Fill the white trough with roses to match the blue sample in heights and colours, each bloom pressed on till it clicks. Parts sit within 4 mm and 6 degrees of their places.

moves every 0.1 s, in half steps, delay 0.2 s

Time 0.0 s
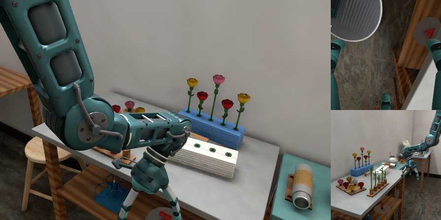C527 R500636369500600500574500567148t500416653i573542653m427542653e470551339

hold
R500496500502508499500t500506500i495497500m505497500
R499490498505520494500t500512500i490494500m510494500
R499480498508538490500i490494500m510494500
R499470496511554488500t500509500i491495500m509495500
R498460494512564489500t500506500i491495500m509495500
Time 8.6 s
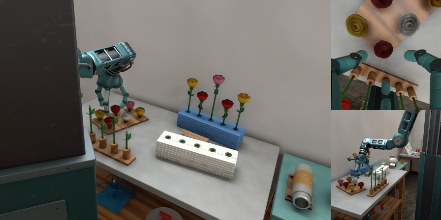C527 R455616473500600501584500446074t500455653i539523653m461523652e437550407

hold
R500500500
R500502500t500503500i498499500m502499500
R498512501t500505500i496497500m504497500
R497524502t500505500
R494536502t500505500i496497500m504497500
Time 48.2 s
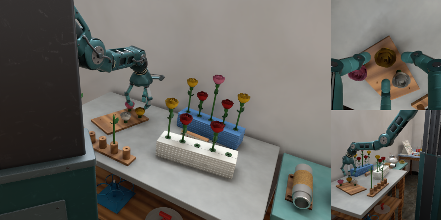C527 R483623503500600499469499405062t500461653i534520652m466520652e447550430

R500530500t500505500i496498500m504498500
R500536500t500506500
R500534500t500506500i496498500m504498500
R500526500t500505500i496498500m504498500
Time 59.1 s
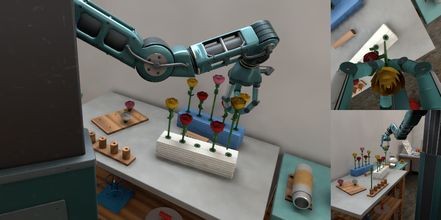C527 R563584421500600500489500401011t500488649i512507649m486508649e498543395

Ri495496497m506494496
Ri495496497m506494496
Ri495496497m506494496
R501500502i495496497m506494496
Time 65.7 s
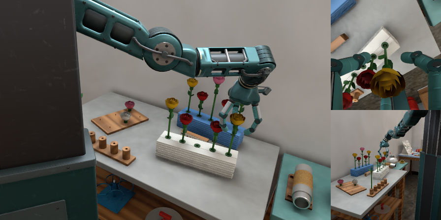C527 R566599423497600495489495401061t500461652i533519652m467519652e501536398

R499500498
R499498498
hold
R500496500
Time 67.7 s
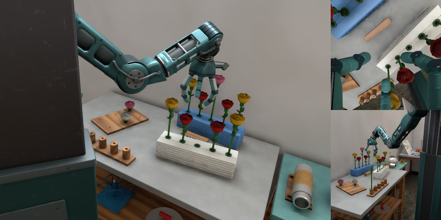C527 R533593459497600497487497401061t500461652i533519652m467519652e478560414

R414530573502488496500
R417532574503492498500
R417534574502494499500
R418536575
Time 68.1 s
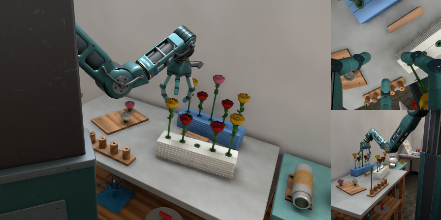C527 R515599475500600499495499400061t500461652i533519652m467519652e467566419

R421536576500496500500
R420536574501496502500
R419534572501496502500
R419534572500494500500
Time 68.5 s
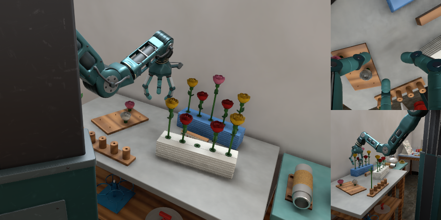C527 R498607491499600499499499400061t500461652i533519652m467519652e458568425

R418532575500494500500
R419530577500496500500
R420532574502496499500
R424536569
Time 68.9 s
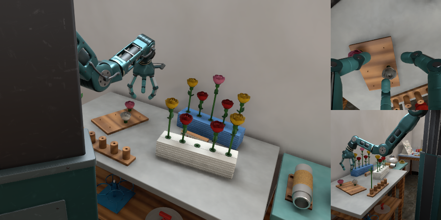C527 R481614507499600498502498400061t500461652i533519652m467519652e450566433

R445542547503498501500
R471540525
R490530507
R498514501
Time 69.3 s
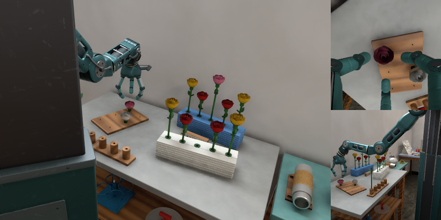C527 R469622517500600499504499400061t500461652i533519652m467519652e446563439

hold
hold
R500500500
hold
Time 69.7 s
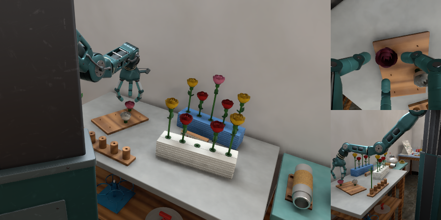C527 R469624518500600499504499400061t500461652i533519652m467519652e445563439

hold
hold
hold
R501500497
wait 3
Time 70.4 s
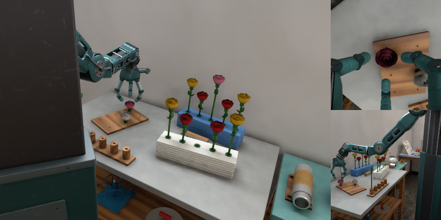C527 R469624517500600500504500400061t500461652i533519652m467519652e445563439

R500514500t500504500i497498500m504498500
R500528500
R500536500t500504500i497498500m504498500
R500532500t500504500i497498500m504498500
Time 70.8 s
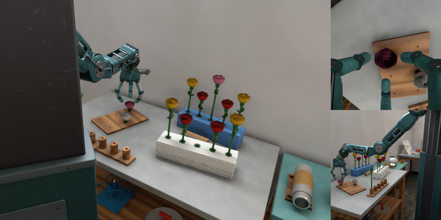C527 R469627517499600499504499400056t500464652i532518652m469518652e446563439

R500526500t500504500i497498500m504498500
R500516500t500504500i497498500m504498500
Rt500504500i497498500m504498500
Rt500504500i497498500m504498500
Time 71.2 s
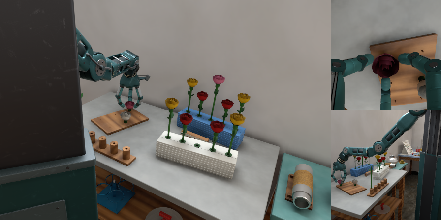C527 R469633517500600499504499400047t500468652i528516652m473516652e446562440

Rt500504500i497498500m504498500
Rt500504500i497498500m504498500
Rt500500501i499500500m501499500
R500494500t500504498i494497498m506497497e500492500
R500482500t500508497i489494496m511494495e500480500
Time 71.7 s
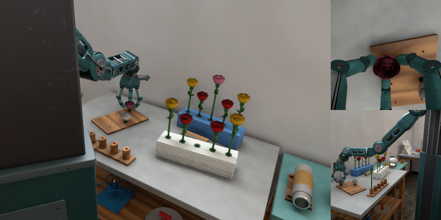C527 R469633517500600500504500400041t500472653i526515652m476514653e446562440

R500466500t500511496i486492495m513492494e500466500
R499452498e499460498
R499444498i488493495e498458497
R500450500e499458498
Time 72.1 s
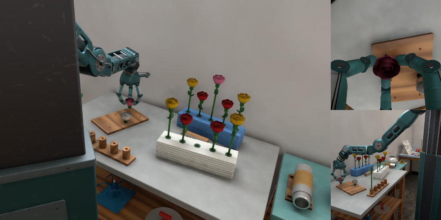C527 R469626517499600500504500400037t500473652i524514652m478513652e446557440

R501458502e500458500
R500462500e500458500
R500456500e500458500
R500458500e500458500
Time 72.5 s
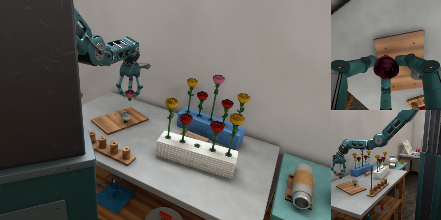C527 R469616517499600500504500400036t500473652i523513651m478513652e446548439

R500458500e500458500
R500460500i491495496e500458500
R500460500e500458500
R500466500e500458500
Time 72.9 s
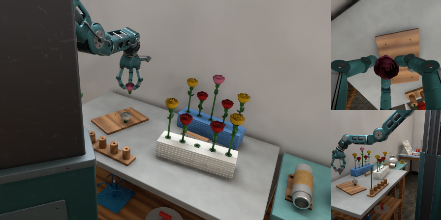C527 R469607517500600500504500400035t500474652i522513651m478513651e446539439

R500474500e499458503
R500486500e499474503
hold
hold
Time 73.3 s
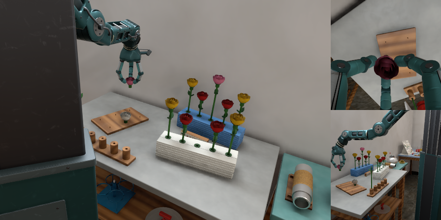C527 R469602517500600500504500400035t500474652i522513651m478513651e446531440

Rt500509496i492495497m511492495
Rm511492495
R499498498m511492495
R491492487500498500500i492495497m511492495
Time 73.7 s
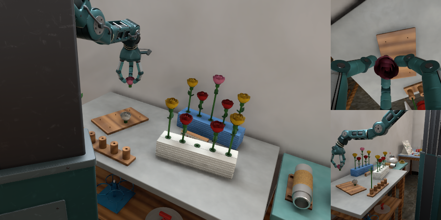C527 R469602517500600499504500400035t500474651i522513651m478513651e446531440

R481486472i492495497m511492495
R468476449500496500500i492494497m511492495
R457464430500494500500i491494497m510492495
R448458417500494500500i491494496m510492495
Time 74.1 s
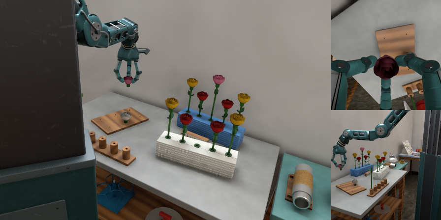C527 R465599512500600500506500400035t500474651i523513651m478512651e442538433

R444454410500496500500i490494496m510492495
R442454409499496498500m510492495
R444456410497494499500m510492495
R444456410498494501500m510492495
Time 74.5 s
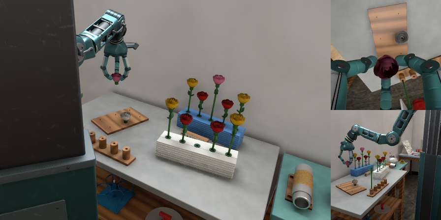C527 R454589494501600501509501400035t500474651i523514652m479512651e434548415

R444456410498494501500m510492495
R444456407497494499500i490493495m509492495
R444456407497494499500m509492496
R445460412498494501500m509492496
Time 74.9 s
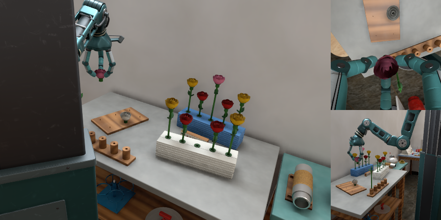C527 R442580474501600501513501401035t500475651i523514652m479512651e428553400

R448466417498494501500i490493496m509492496
R460486438m509492496
R476508461498496501500m510492495
R488518482m510492496
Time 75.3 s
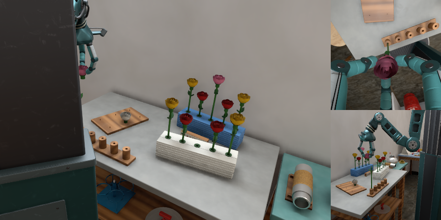C527 R431573458501600501517501401035t500475651i523513651m479512651e424555387

R497512495m510492496
R500506500498500501500i490493496m510492496
Rm510491495
Rt500508497i489493495m511491495
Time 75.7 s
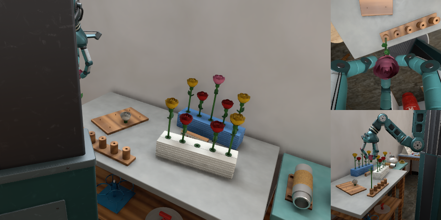C527 R430576455500600500518500402036t500474651i524514652m478513652e424555383

Ri489493495m511491495
Rt500510496i487492494m512490494
R497510499t500519492i477486488m522485487
R497522499t500525488i469481481m530481480
R497526499m530480480
